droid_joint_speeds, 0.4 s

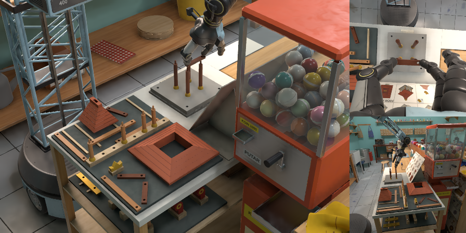R joints 5 50 23 85 -11 72 -69, 700 131 1031, -41 1 -91, 2 100 1, 58, tips 0 -40 176, 30 95 176, 0 42 178, -30 96 176. Torso joints 622. Camera 1872 -1013 2041, -59 52 -62, 68 74 -2

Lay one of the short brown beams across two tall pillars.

[0.00, 0.05, -0.01, 0.03, -0.02, -0.07, 0.00, 0.72, 0.000, 0.000, 0.000, 0.000, 0.000, 0.000, 0.000, 0.000, 0.000, 0.000, 0.000, 0.000, 0.000]
